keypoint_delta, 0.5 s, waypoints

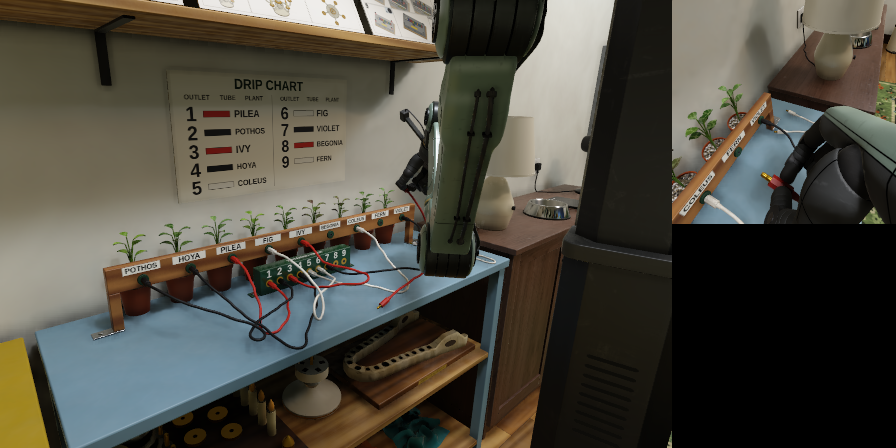R 193 236 1147, -53 82 23, 65 22 73, 0, tips 24 42 129, 24 67 131, 8 54 75, -13 52 67. Base. Camera 1263, 0 28 96, 100 -1 0

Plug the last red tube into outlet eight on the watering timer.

R500500500t502510495i501492496m500500500r500500500 B500500500
